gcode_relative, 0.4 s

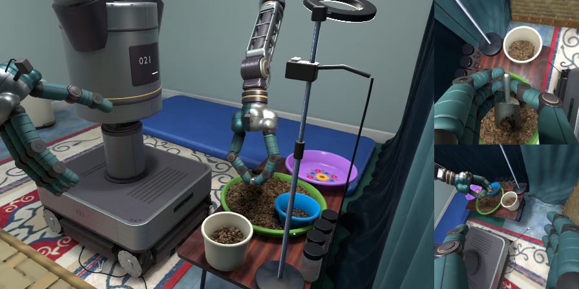R 378 -464 417, 52 53 -67, 32 -85 -42, 202, tips 0 -119 232, 37 116 235, 0 116 235, -37 116 235. L 649 -66 202, 24 -40 -88, -96 -25 -15, 15, tips 0 23 230, 37 -18 234, 0 -21 234, -37 -17 234. Camera 973 -884 724, -45 79 -43, 86 50 2

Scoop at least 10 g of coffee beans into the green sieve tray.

T1 G91 G1 X0.1 Y0.1 Z0.0
T2 G91 G1 X5.7 Y42.1 Z16.5 A-14.9 B-1.4 C4.9 S0.1
